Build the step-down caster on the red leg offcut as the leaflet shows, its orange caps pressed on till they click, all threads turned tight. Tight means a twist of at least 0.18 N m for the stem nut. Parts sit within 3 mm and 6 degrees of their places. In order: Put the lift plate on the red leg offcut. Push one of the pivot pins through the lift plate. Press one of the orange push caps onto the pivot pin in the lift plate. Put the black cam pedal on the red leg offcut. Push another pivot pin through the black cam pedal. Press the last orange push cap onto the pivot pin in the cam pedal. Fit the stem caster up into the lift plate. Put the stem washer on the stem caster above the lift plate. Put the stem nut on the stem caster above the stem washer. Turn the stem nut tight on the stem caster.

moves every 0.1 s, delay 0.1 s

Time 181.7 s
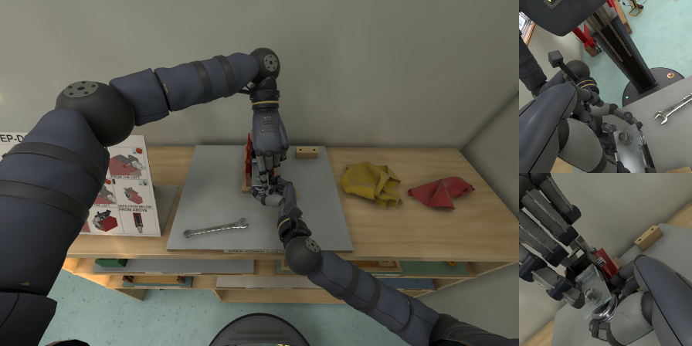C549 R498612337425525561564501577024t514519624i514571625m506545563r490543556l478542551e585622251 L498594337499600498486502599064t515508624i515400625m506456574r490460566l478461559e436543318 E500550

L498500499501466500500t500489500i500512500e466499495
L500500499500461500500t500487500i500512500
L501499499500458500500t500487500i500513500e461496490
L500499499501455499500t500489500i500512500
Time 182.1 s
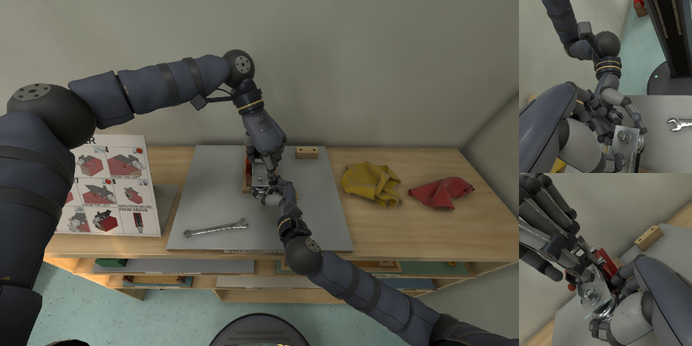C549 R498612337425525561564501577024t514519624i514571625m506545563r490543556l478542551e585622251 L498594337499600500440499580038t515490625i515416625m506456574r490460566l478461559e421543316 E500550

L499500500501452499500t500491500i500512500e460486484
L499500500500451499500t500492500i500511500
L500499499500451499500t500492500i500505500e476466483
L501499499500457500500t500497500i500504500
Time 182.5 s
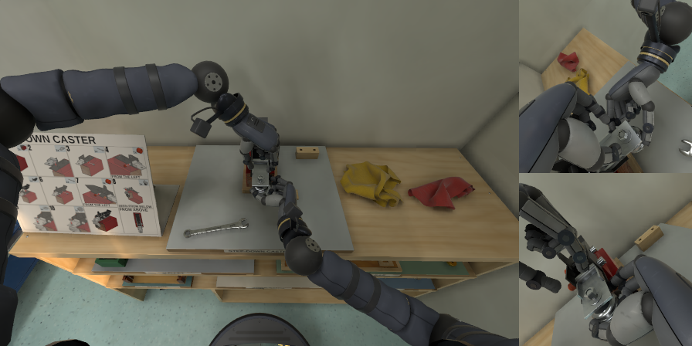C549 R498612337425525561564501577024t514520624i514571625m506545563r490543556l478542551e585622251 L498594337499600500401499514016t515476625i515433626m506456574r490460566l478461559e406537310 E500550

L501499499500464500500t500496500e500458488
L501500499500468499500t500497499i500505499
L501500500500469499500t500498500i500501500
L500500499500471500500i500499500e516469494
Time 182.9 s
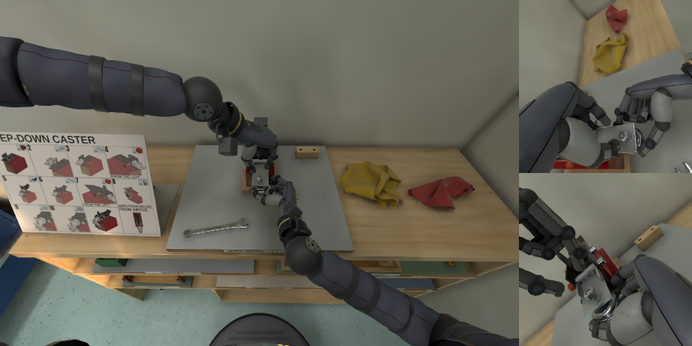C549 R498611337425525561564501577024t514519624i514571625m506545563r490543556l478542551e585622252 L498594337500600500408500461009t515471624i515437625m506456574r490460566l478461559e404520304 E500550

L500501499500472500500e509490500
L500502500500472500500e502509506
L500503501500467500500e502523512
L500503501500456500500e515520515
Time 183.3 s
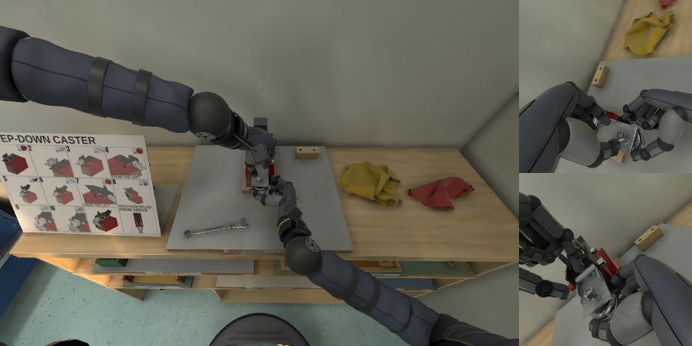C549 R498612337425525561564501577024t514519624i514571625m506545563r490543556l478542551e585622252 L498595337499600500432499426010t515471625i515435625m506456574r490460566l478461559e408514304 E500550

L501504500501449500500
L502505499501447500500
L501505499501449500500e548499513
L500506500500451501500e548501511
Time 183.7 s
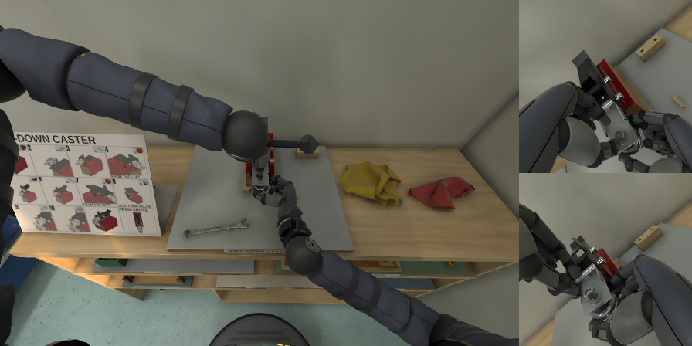C549 R498611337425525561564501577024t514519624i514571625m506545563r490543556l478542551e585622252 L498597337501600500500500400010t515471625i515435625m506456574r490460566l478461559e419520310 E500550

L499507500500453501500e544506509
L500507499500456501500e539510507
L500507498500460500500e533509504
L500506498500464500500e527506502
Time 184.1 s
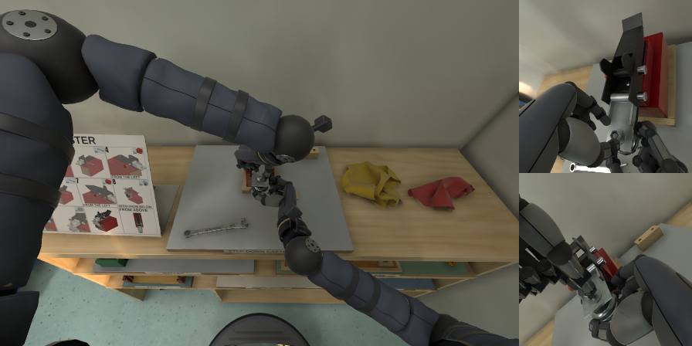C549 R498612336425525561564501577024t514519624i514571625m506545563r490543556l478542551e585622251 L497600337500600500562500422010t515471625i515435625m506456574r490460566l478461559e437522314 E500550

L500506499500470500500e522506501
L500505500500478500500
L500505500500486500500
L500504499
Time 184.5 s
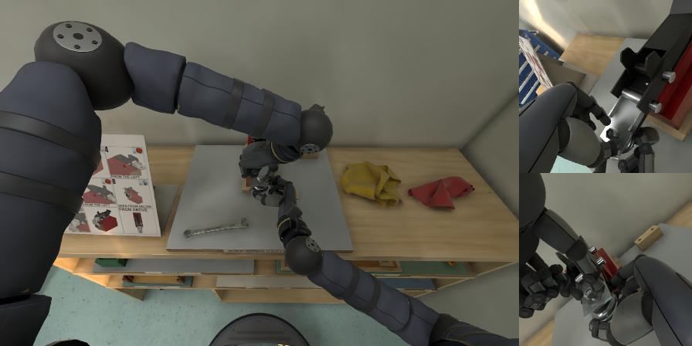C549 R498611337425525561564501577024t514519624i514571625m506545563r490543556l478542551e585622252 L497602337500600501588500453010t515471625i515435625m506456574r490460566l478461559e446525315 E500550

L500503499500499500500
hold
hold
Lt500496500i500503500
Lt500494500i500504500
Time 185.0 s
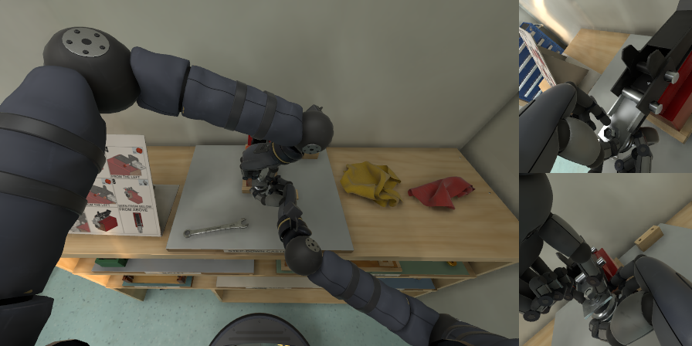C549 R498611337425525561564501577024t514519624i514571625m506545563r490543556l478542551e585622252 L498603337500600501589500455010t515471625i515435625m506456574r490460566l478461559e447526315 E500550

Li500505500
Lt500499500i500505500
Li501505500
Lt500496499i500502499
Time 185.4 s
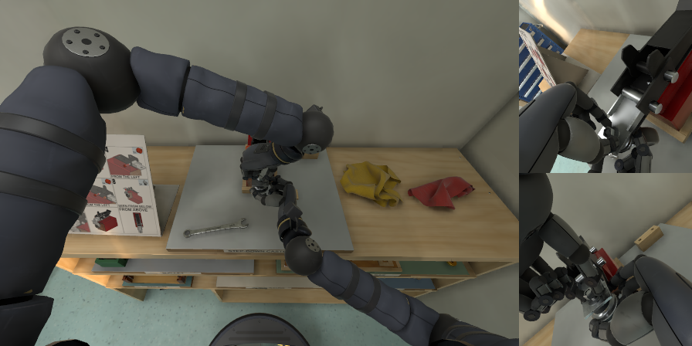C549 R498611337425525561564501577024t514519624i514571625m506545563r490543556l478542551e585622252 L498603337500600501589500455004t515467625i515440626m506456574r490460566l478461559e447526315 E500550

Lt501489497i501506497m500500498r500500499l501500499
Lt501484495i502511496m500500497r500500497l501500497
L500500499500502500500t501484495i502513496m500500497
L500499500499520500500m500500497r500500497l501500497
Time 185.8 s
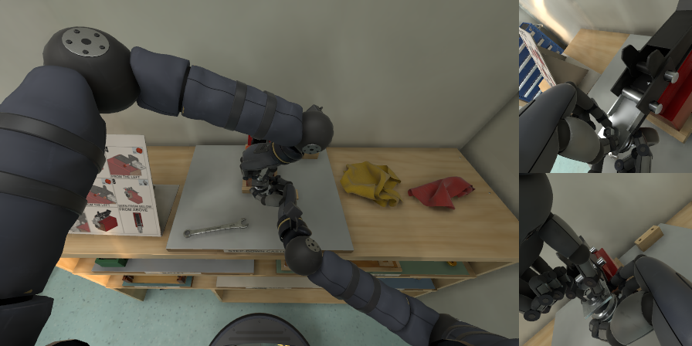C549 R498611337425525561564501577024t514519624i514571625m506545563r490543556l478542551e585622252 L498603337500600501589500455002t516466624i516441625m506456572r490460565l479461558e447526315 E500550

L500499500499542500500i502513495m500500497r500500497e476486497
L500499499500554500500t501486495m500500497l500500498
L500499499500556500500m500500497r500500497l500500498e460486494
Rt501517497 L499499499500556499500
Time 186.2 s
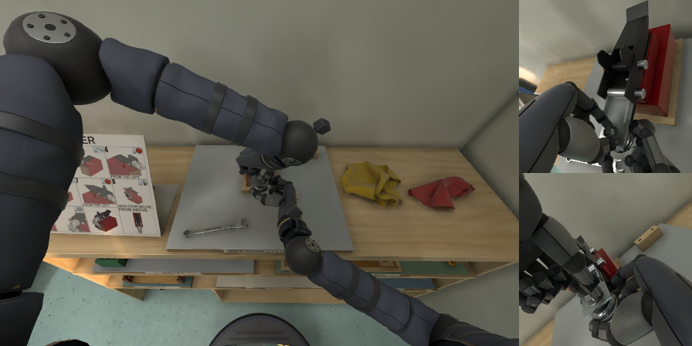C549 R498611337425525561564501577024t514519624i514571625m506545563r490543556l478542551e585622252 L498603337500600500555500416001t515465624i516441625m506456569r490460561l479460555e438522314 E500550

L500499500500555499500m500500497r500499497l500499498e449497491
L500500500500555500500
L500499500500555500500m500500497l500499498e456500487
L500499500500547499500m500500497r500499499
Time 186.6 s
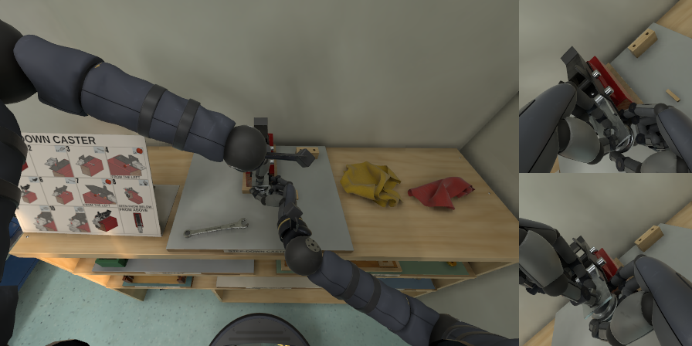C549 R498612337425525561564501577024t514519624i514571625m506545563r490543556l478542551e585622252 L498604337499600499475499403001t515466624i516441625m507456566r490459558l479460553e419521311 E500550

L500499500500538499500e483493490
L500500500499534499500e495484491
L500499500499531499500m500499500r499499499l500499499
L501499501500527499500e495503499
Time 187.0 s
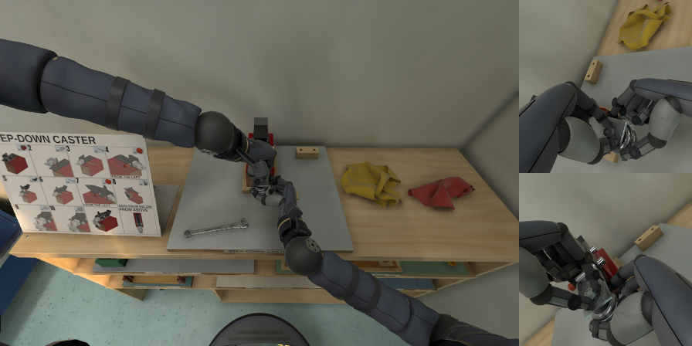C549 R498612336425525561564501577024t514519624i514571625m506545563r490543556l478542551e585622251 L498604336499600499423499436001t516465624i516441625m507456563r490458557l478459551e410517306 E500550

L501499501501525499500e486526504
L500499501501524500500e481541506
L499499500500525500500
L500500500500530500500
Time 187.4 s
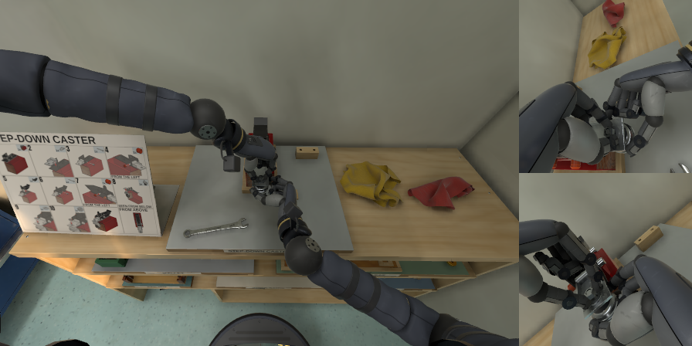C549 R498611337425525562564501577024t514520624i514571625m506545563r490543556l478542551e585622252 L498604337500600500405500470002t516466624i516441625m507455563r490458556l478458551e405525307 E500550

L501500499500536500500
L500499500500540500500
L500500500500546500500e525527514
L501500499500553500500
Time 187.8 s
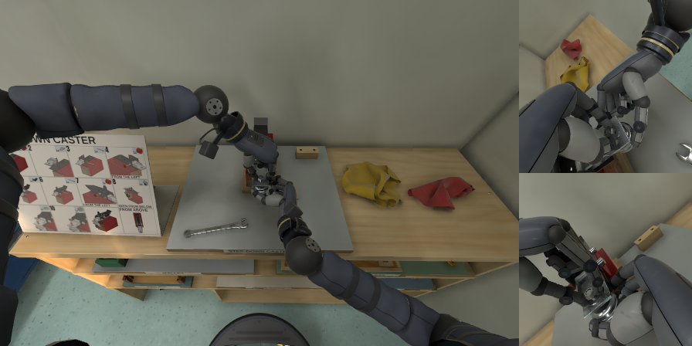C549 R498612337425525562564501577024t514520624i514571625m506545563r490543556l478542551e585622252 L498604337500600500402500519002t516465624i516441625m507455563r490458556l478458551e405541310 E500550

L501500499500557500500e547514516
L501500499499557501500
L500499499500557501500e554503511
L500499499500553501500
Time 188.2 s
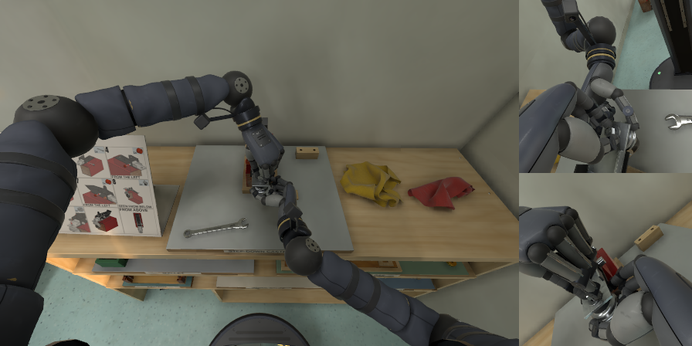C549 R498612337425525562564501577024t514520624i514571625m506545563r490543556l478542551e585622251 L498604337501600500446500584002t516465624i516441625m507455563r490458556l478458551e423548316 E500550

L500499499500534501500
L500499499
hold
Lt498486496r500499500
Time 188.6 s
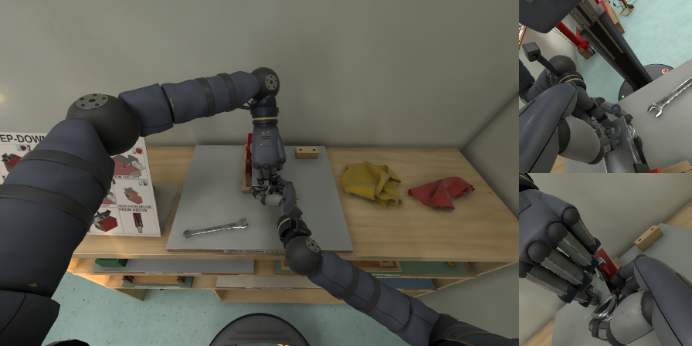C549 R498612337425525561564501577024t514520624i514571625m506545563r490543556l478542551e585622251 L498604337501600499493501600002t517465624i516441625m507455563r490458556l478458551e436548318 E500550

hold
hold
hold
L500498499
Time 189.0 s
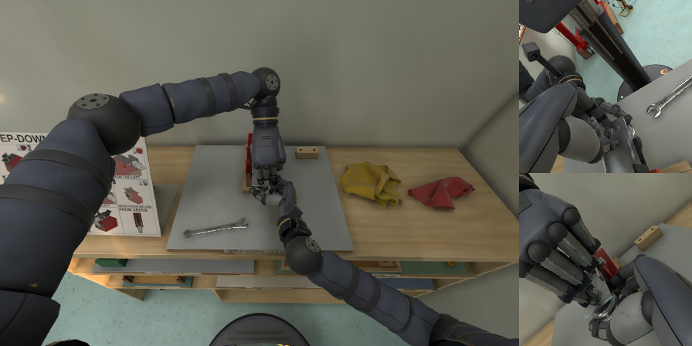C549 R498612337425525561564501577024t514520624i514571625m506545563r490543556l478542551e585622251 L498604337500600500493500600002t515465624i516441625m507455563r490457556l478458551e436548318 E500550

hold
L501499499
hold
hold
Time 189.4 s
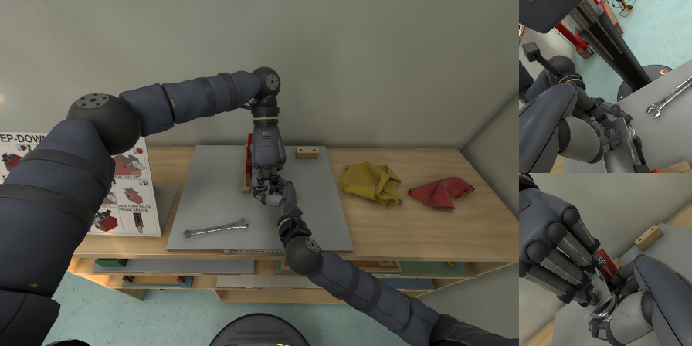C549 R498611337425525561564501577024t515520624i514571625m506545563r490543556l478542551e585622251 L498603337500600500493500600002t515465624i516441625m507455563r490457556l478458551e437548318 E500550

L500498499500498500500t500493498i501507498
L500498499500495500500t500501500i500501500e495497500
L501497499500486500500t500501500i500499500e487497499
L501496499500475500500t500502500i500497500
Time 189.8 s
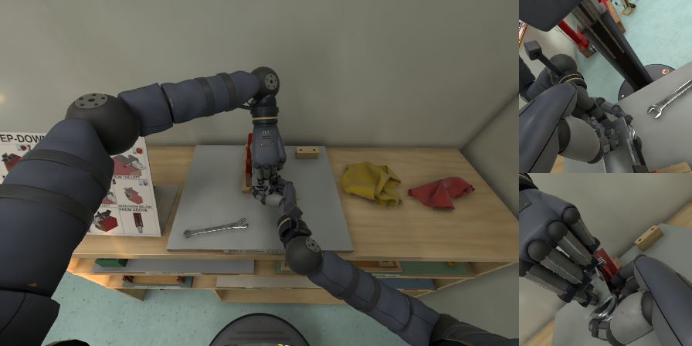C549 R498612337425525561564501577024t515520624i514571625m506545563r490543556l478542551e585622251 L498604336500600500490500599003t515466625i516441625m507455563r490457556l478458551e436548318 E500550

Re500501500 L500497499500460500500t500503500i500496500e463498495
L499499499500448500500
L498499500500443500500t500502500i499499500e447491486
L499499500500442500500
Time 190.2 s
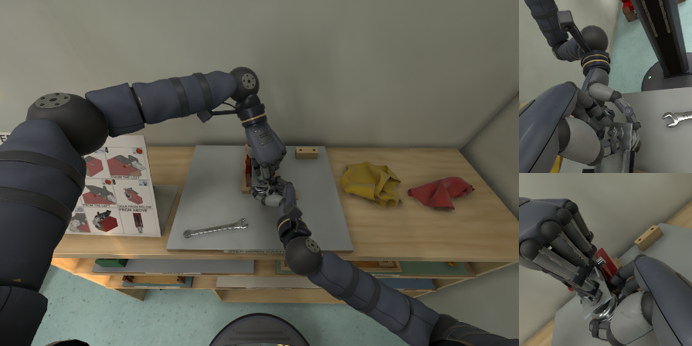C549 R498612336425525561564501577024t514519624i514571625m506545563r490543556l478542551e585622251 L498603336499600500439500579009t515470625i516437625m507455563r490457556l478458551e421547316 E500550

L500499499501446500500t500501500m500500502r500501502l500501501
L501499499501450499500i500499500m500501506r500500504l501502505e473469485
L501499499500458499500m500501504r500501505l500501504e485459487
L500499499500467499500m499501506r500501503l500500504
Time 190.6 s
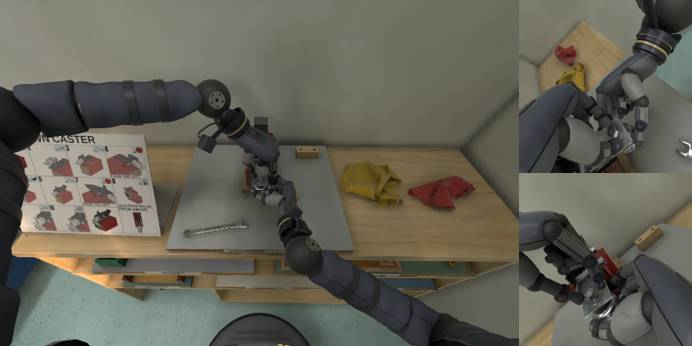C549 R498611337425525561564501577024t514519624i514571625m506545563r490543556l478542551e585622252 L498602337499600500401499510010t515471625i515436625m507455565r490458558l478459552e405537310 E500550

L500500499500473500500m499499504r500503504l501501504
L500500500500475500500m500499504
L500500499500475500500m500500502r500501503l501501503e512470495
L500499499500474500500m500500502r500500502e506491499
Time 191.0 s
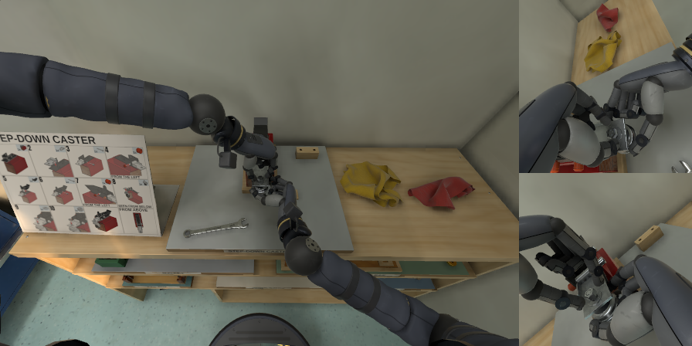C549 R498612337425525561564501577024t514519624i514571625m506545563r490543556l478542551e585622251 L498602337500600499406500467010t515471625i515435625m506455571r490460564l479461558e406522306 E500550

L501499499500472500500e501504502
L500499501500471500500m500500502
L500500501500470500500
L500500500500463500500m500501501
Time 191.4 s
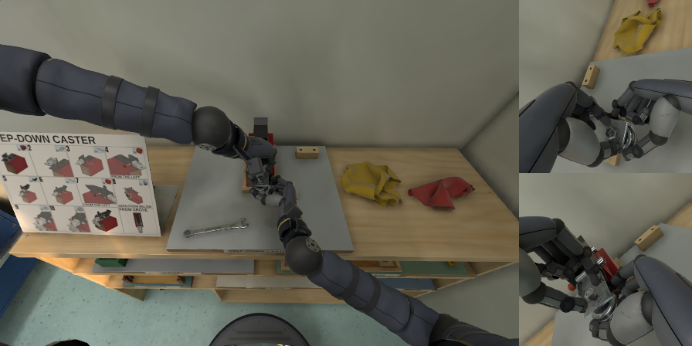C549 R498611337425525561564501577024t514520624i514571625m506545563r490543556l478542551e585622251 L498602336500600499426499432010t515471625i515435625m506456573r490460565l479461559e408520307 E500550

L501499499501452500500e530501512
L501499499501445500500
L501499500500442501500e552498513
L500500500499441501500
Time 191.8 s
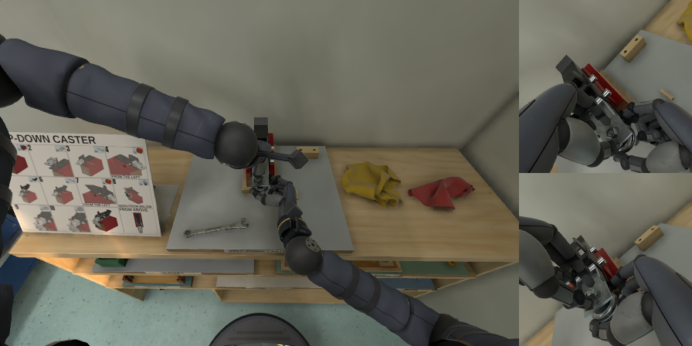C549 R498611337425525561564501577024t514520624i514571625m506545563r490543556l478542551e585622252 L498602337501600500484500401009t515471625i515435625m506457574r490460565l479461559e419522311 E500550

L500500499500441501500e553505508
L500502498500441501500
L500503499500441501500
L500504498499456501500
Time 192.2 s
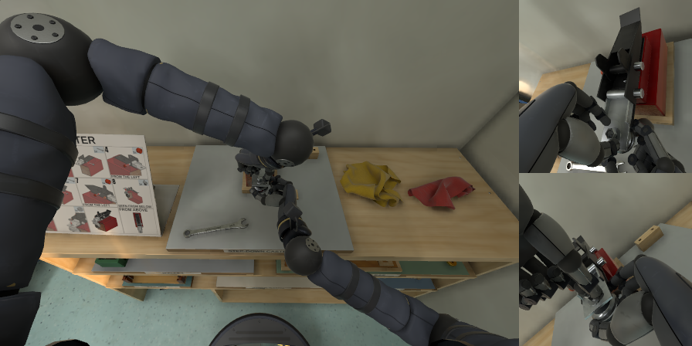C549 R498611337425525561564501577024t514519624i514571625m506545563r490543556l478542551e585622251 L498602337501600500557500418009t515471625i515435625m506457574r490460565l479461559e440524315 E500550

L500502498499480500500
hold
L499499499500500500500
Lt500498500
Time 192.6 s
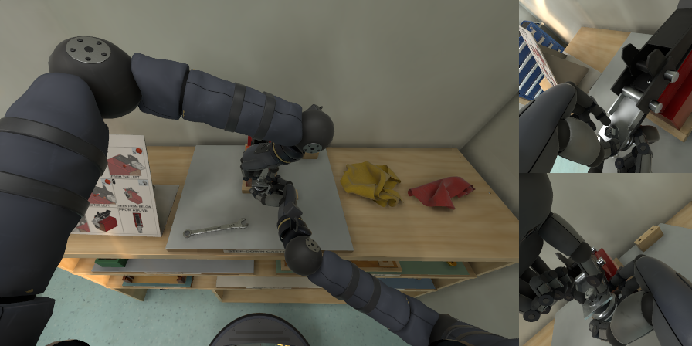C549 R498611336425525561564501577024t514519624i514571625m506545563r490543556l478542551e585622251 L498603336500600500590500456009t515471625i515435625m506457574r490460565l479461559e446529316 E500550

L501500500t500493499i500505500
hold
Lt500495500i500505500
Lt500501500i500501500
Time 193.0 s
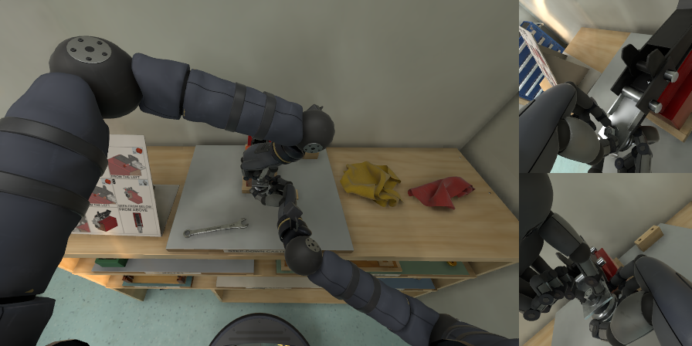C549 R498611337425525561564501577024t514519624i514571625m506545563r490543556l478542551e585622251 L498603337500600500590500456003t515466624i515438626m506457574r490460565l479461559e447529316 E500550

Lt501495498i501506498m500500499r500499500
Lt501489496i502511496m500500497r500499498l500500498
Lt501486495i502514495r500500497l501500497
Lm500500497r500500497
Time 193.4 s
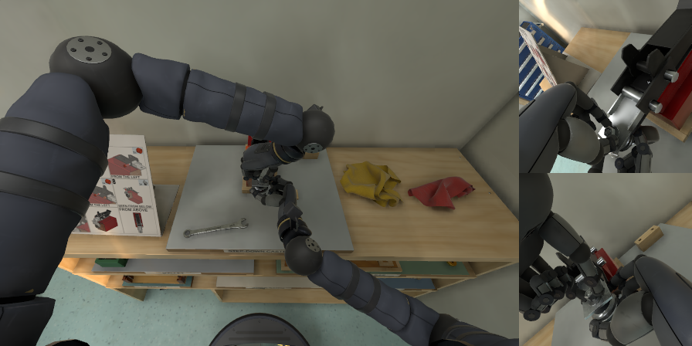C549 R498611337425525561564501577024t514519624i514571625m506545563r490543556l478542551e585622251 L498603337500600500590500456001t515465624i516440625m506457573r490460565l479461559e447529316 E500550

L500500500500514500500m500500497r500500497l501499497e494491498
L499500500500537500500m500500497r500500497
L499500500501552500500m500500497l500500498
L499500500501556500500m500500497r500499497l500500498e460487495
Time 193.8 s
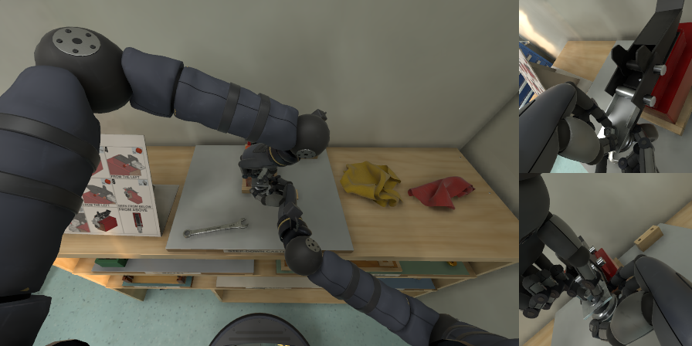C549 R498611336425525561564501577024t514519624i514571625m506545563r490543556l478542551e585622251 L498603337500600499582500442001t515465624i516441625m506456570r490460561l479460555e443525315 E500550

L499500500500556500500
L500500500499555500500m500500497r500499497l500499498e451494491
L500500500500555500500
L500500500500556499500e453499486
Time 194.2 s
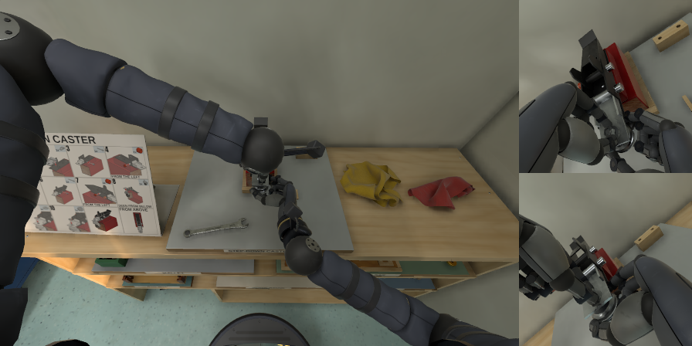C549 R498611337425525561564501577024t514519624i514571625m506545563r490543556l478542551e585622252 L498603337499600500502500400001t515465624i516441625m507456566r490459558l479460553e425522313 E500550

L500500500500550499500i502512496m500499498r500499499l500499499
L499500500500541499500e478495489
L500500500499536500500e492486491
L501500500499532500500r499499499
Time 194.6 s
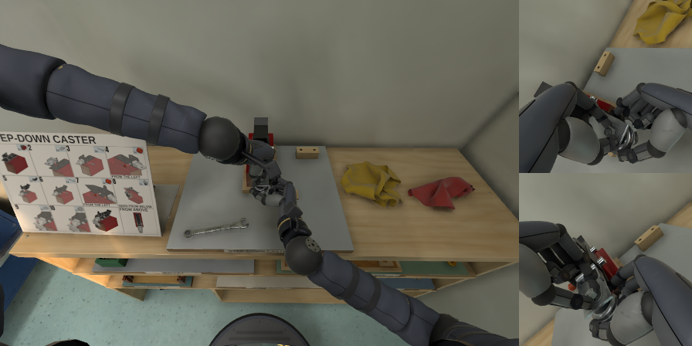C549 R498611337425525561564501577024t514519624i514571625m506545563r490543556l478542551e586622252 L498604336499600500434500425001t515465624i516441625m507455563r490458556l478459551e410520307 E500550

L501500501500528499500
L500500502500525499500e489517502
L500500501500524500500e481537505
L500500500500524500500
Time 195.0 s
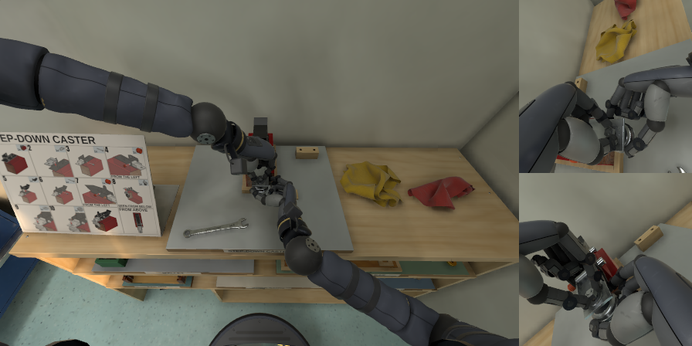C549 R498611337425525562564501577024t514520624i514571625m506545563r490543556l478542551e585622252 L498604337500600500410500456001t515465624i516441625m507455563r490457556l478459551e407520306 E500550

L499500500500528500500
L500500500500534500500
L500500500500538500500
L500500500500544500500
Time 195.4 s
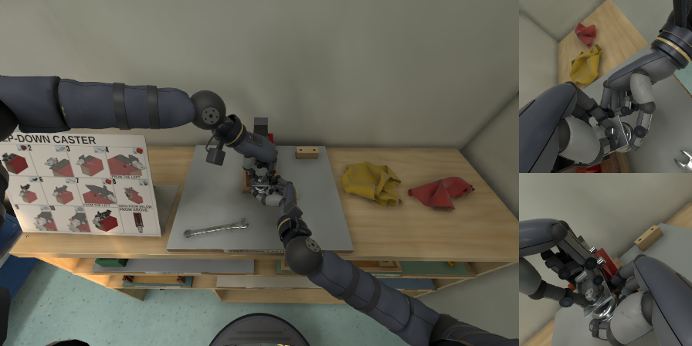C549 R498612337425525561564501577024t514520624i514571625m506545563r490543556l478542551e585622252 L498604337500600500400500501002t516465624i516441625m507455563r490457556l478459551e403536309 E500550

L500500500500551500500e534523516
L501500499500555501500
L501500499500556501500e550509515
L500500500499557501500
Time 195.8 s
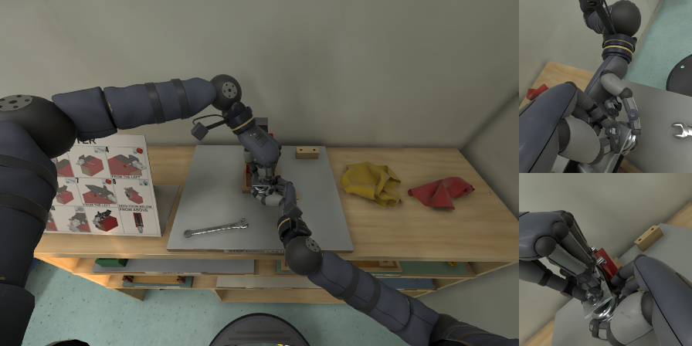C549 R498612337425525562564501577024t514520624i514571625m506545563r490543556l478542551e585622251 L498604337500600501425500566001t516465624i516441625m507455563r490457556l478459551e416547315 E500550

L500500499499556501500e554501509
L500500499500540501500
L500499499500518502500
hold
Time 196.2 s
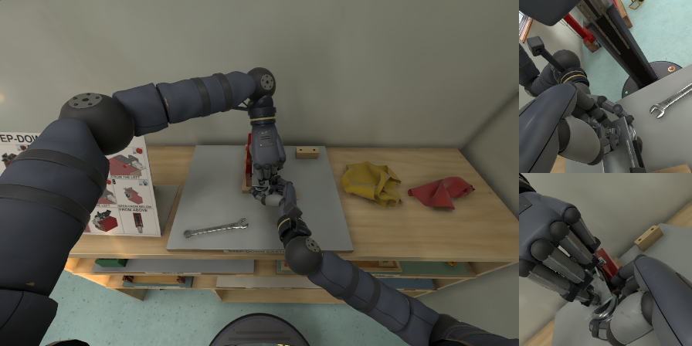C549 R498612337425525562564501577024t514520624i514571625m506545563r490543556l478542551e585622251 L498604336501600500485500599001t516465624i516441625m507455563r490457556l478459551e435548318 E500550

L499500499
hold
hold
L500499499500498500500t500492498i502508497
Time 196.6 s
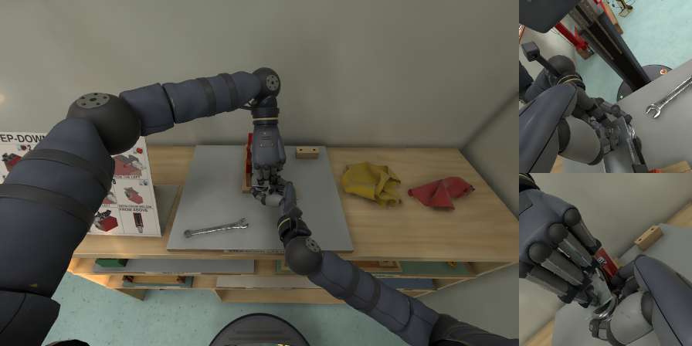C549 R498612337425525561564501577024t514520624i514571625m506545563r490543556l478542551e585622251 L498604337500600500493500600001t516465624i516441625m507455563r490457556l478459551e437548318 E500550

L500498499500495500500t500498499i500502499
L500497499500486500500t500501500i500499500
L500497499501475500500t500502500i499498500e477498499
L500498500501460500500t500503500i499497500e462496495
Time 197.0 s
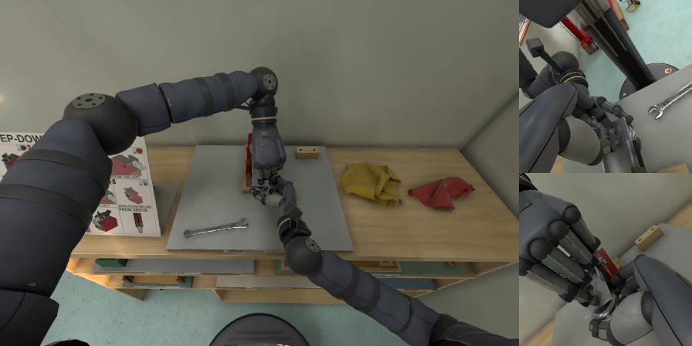C549 R498612337425525561564501577024t514519624i514571625m506545563r490543556l478542551e585622251 L498603336500600500483500599004t516467624i516440625m507455563r490457556l478459551e434548318 E500550

L499498500500448500500
Rt502518496 L499499499500443499500i500498500e447493486
L499500499501442499500m500500502r500501502l500501502
L500499499500446499500t500501500i500499500m500500504r501503503l500501504e460480483
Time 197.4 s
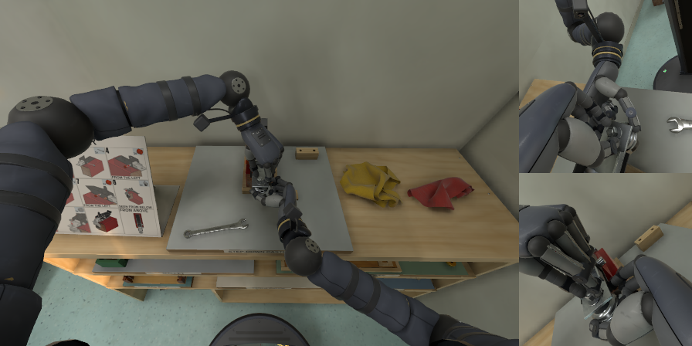C549 R498612336425525561564501577024t514520624i514571625m506545563r490543556l478542551e585622251 L498603337499600500423499564008t516469624i515437625m507455563r490457556l478459551e416546315 E500550

L501499499500451499500i500499500m500501504r500502506l500501503
L501499500500458499500m500501507r500501504l501501505e487461488
L501499499500466499500t500501500m500500504
L500499500501472500500m499499504r500500502l501501504
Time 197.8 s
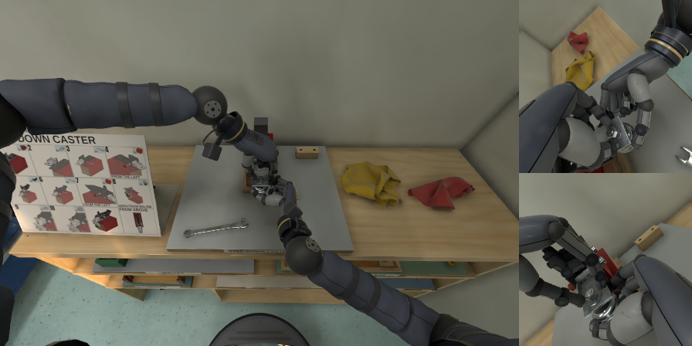C549 R498612337425525561564501577024t514520624i514571625m506545563r490543556l478542551e585622251 L498603337500600500400500496009t516470624i515435625m507456568r490460561l478460555e404534309 E500550

L500499499500474500500m499500502r500500502l500500502
L500499499500474500500m500500502r500500502e509476496
L500500499500473500500t500501501m500500502r500500502e502497500
L500500500500472500500m500500502r500500502
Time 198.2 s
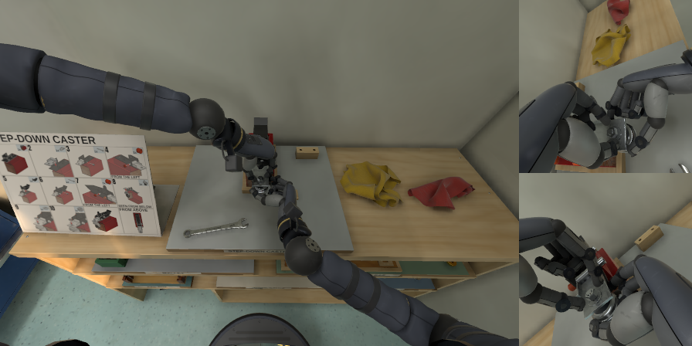C549 R498612337425525561564501577024t514520624i514571625m506545563r490543556l478542551e585622251 L498603337499600500410499457009t515471624i515435625m506456572r490460564l478461559e407520306 E500550

L500500501500471500500
L501499500500469500500
L501499499500460500500
L501500500501450500500
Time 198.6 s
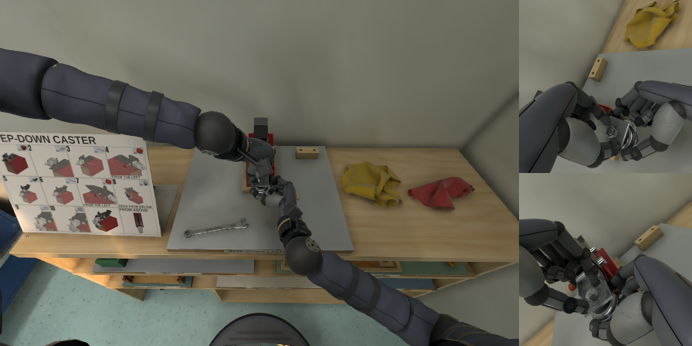C549 R498612337425525561564501577024t514520624i514571625m506545563r490543556l478542551e585622251 L498603337499600500436499423010t515472625i515435625m506456574r490460566l478461559e409522308 E500550

L501500500501444500500e544501515
L500500500500442500500e552500513
L500499500500441500500
L500500499500441500500e550508508
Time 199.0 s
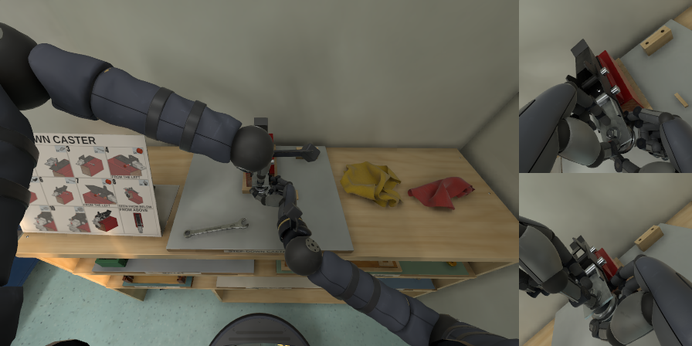C549 R498612337425525561564501577024t514520624i514571625m506545563r490543556l478542551e585622251 L498603337501600500510500400010t515472625i515435625m506456574r490460566l478460559e425523313 E500550

L500502499500441501500
L500503498499442501500e540515504
L500503498499461500500
L500501499500484500500
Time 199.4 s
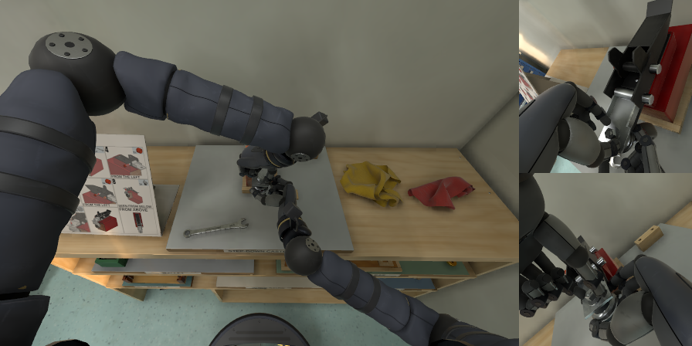C549 R498611337425525561564501577024t514520624i514571625m506545563r490543556l478542551e585622252 L497603337500600500583500444010t515472625i515435625m506456574r490460566l478460559e444528316 E500550

hold
hold
Lt500496500i500502500
Lt500494500i500504500
